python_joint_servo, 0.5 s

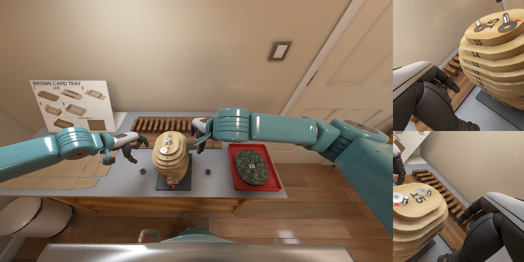R joints 73 27 -79 125 38 -82 79, 416 3 233, 0 19 -98, 96 29 5, 43, tips 15 7 124, 15 86 125, 6 44 74. L joints 57 73 -74 125 51 -41 44, 418 230 156, -3 -19 -98, -93 37 -5, 43, tips 15 -7 125, 15 -86 126, 6 -43 75. Torso joints 368. Base. Head 0 49. Camera 127 0 622, 66 0 -75, 0 -100 0
right.servo_j([1.283, 0.477, -1.385, 2.175, 0.660, -1.436, 1.383])
right.gripper.move(0.043)
right.move_thumb(0.015, 0.007, 0.124)
right.move_index(0.015, 0.086, 0.125)
right.move_middle(0.006, 0.044, 0.074)
left.servo_j([0.987, 1.267, -1.298, 2.182, 0.887, -0.720, 0.765])
left.gripper.move(0.043)
left.move_thumb(0.015, -0.007, 0.125)
left.move_index(0.015, -0.086, 0.126)
left.move_middle(0.006, -0.043, 0.075)
torso.move(0.368)
base.move(0.000, 0.000, 0.000)
head.move(0.000, 0.850)

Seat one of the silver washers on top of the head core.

right.servo_j([1.438, 0.328, -1.360, 2.035, 0.944, -1.320, 0.938])
right.move_middle(0.007, 0.044, 0.074)
left.servo_j([1.016, 1.267, -1.424, 2.006, 1.306, -0.575, -0.106])
left.move_index(0.015, -0.087, 0.126)
